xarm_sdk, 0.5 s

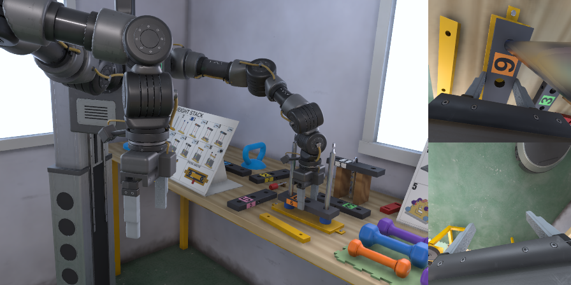R 355 -550 1014, 0 0 -100, 0 100 0, 110. L 632 90 814, 3 6 -100, 58 82 7, 56. Base. Camera 604 -1134 1308, -22 94 -25, 97 24 3
right.set_servo_cartesian([355.1, -550.1, 1014.5, -180.0, -0.1, -180.0])
right.set_gripper_position(850)
left.set_servo_cartesian([632.2, 90.2, 813.7, 176.2, -0.3, 144.8])
left.set_gripper_position(432)
base.move(0.0, 0.0, 0.0)

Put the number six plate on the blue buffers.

right.set_servo_cartesian([353.8, -550.1, 1015.2, -180.0, 0.0, -180.0])
left.set_servo_cartesian([632.3, 90.2, 814.6, 176.2, -0.3, 144.8])
left.set_gripper_position(538)
